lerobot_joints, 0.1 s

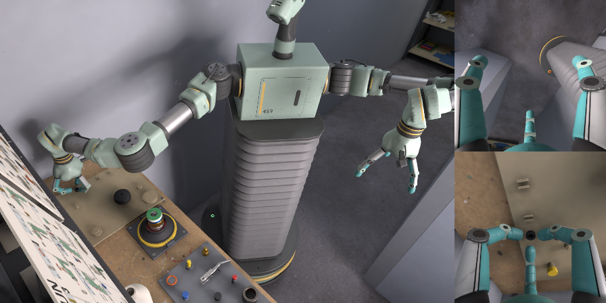R joints 79 39 104 81 68 99 28, 184 -719 10, 0 0 -100, 100 -1 0, 27, tips 0 -22 133, 18 11 133, -19 11 133. L joints 110 51 -86 118 -114 126 -65, 404 238 262, 0 0 -100, 0 -100 0, 142, tips 0 82 147, 71 -41 147, -71 -41 147. Torso joints 380. Base. Camera 974 -329 929, -71 13 -69, 12 99 5
{"right_j1.pos": 78.8, "right_j2.pos": 39.0, "right_j3.pos": 103.8, "right_j4.pos": 81.3, "right_j5.pos": 67.5, "right_j6.pos": 99.2, "right_j7.pos": 28.2, "right_grip.pos": 19, "right_thumb_x.pos": 0.0, "right_thumb_y.pos": -21.6, "right_thumb_z.pos": 132.8, "right_index_x.pos": 18.3, "right_index_y.pos": 10.7, "right_index_z.pos": 132.7, "right_middle_x.pos": -18.9, "right_middle_y.pos": 11.0, "right_middle_z.pos": 132.6, "left_j1.pos": 109.7, "left_j2.pos": 51.2, "left_j3.pos": -85.9, "left_j4.pos": 117.8, "left_j5.pos": -114.4, "left_j6.pos": 126.2, "left_j7.pos": -65.4, "left_grip.pos": 100, "left_thumb_x.pos": 0.0, "left_thumb_y.pos": 82.0, "left_thumb_z.pos": 146.6, "left_index_x.pos": 71.1, "left_index_y.pos": -41.0, "left_index_z.pos": 146.5, "left_middle_x.pos": -71.1, "left_middle_y.pos": -41.0, "left_middle_z.pos": 146.5, "t1.pos": 380.4, "forward.pos": 0.0, "left.pos": 0.0, "turn_left.pos": 0.0}

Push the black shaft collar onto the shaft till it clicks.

{"right_j1.pos": 78.1, "right_j2.pos": 38.8, "right_j3.pos": 104.4, "right_j4.pos": 81.4, "right_j5.pos": 68.3, "right_j6.pos": 98.8, "right_j7.pos": 28.2, "right_grip.pos": 19, "right_thumb_x.pos": 0.0, "right_thumb_y.pos": -21.7, "right_thumb_z.pos": 132.7, "right_index_x.pos": 18.3, "right_index_y.pos": 10.8, "right_index_z.pos": 132.6, "right_middle_x.pos": -19.0, "right_middle_y.pos": 11.1, "right_middle_z.pos": 132.5, "left_j1.pos": 109.7, "left_j2.pos": 51.2, "left_j3.pos": -85.9, "left_j4.pos": 117.8, "left_j5.pos": -114.4, "left_j6.pos": 126.2, "left_j7.pos": -65.5, "left_grip.pos": 100, "left_thumb_x.pos": 0.0, "left_thumb_y.pos": 82.0, "left_thumb_z.pos": 146.6, "left_index_x.pos": 71.1, "left_index_y.pos": -41.0, "left_index_z.pos": 146.5, "left_middle_x.pos": -71.1, "left_middle_y.pos": -41.1, "left_middle_z.pos": 146.5, "t1.pos": 380.4, "forward.pos": 0.1, "left.pos": 0.2, "turn_left.pos": 0.0}
